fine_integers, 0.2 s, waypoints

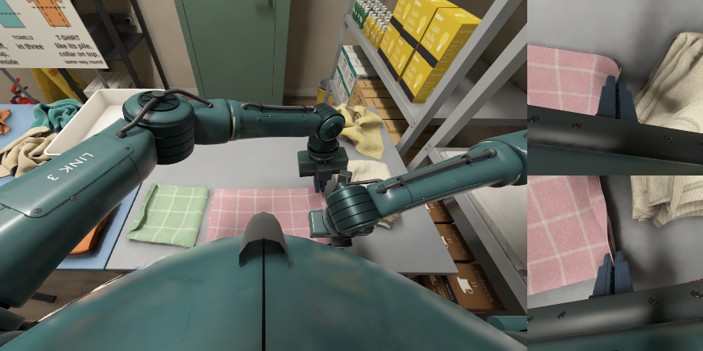R 308 -159 863, 25 -14 -96, -1 -99 14, 3. L 433 -153 861, -10 -14 -99, 1 -99 14, 2. Base. Head 0 53. Camera 104 0 1346, 61 0 -79, 0 -100 0
30788,-15939,86286,29791,160,3746,267,43330,-15293,86135,30000,17,-1461,245,0,0,0,2,9187

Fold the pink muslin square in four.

30786,-14637,88085,29775,191,3756,11,43350,-14093,88033,29986,35,-1722,120,0,-8,-1,-5,9184
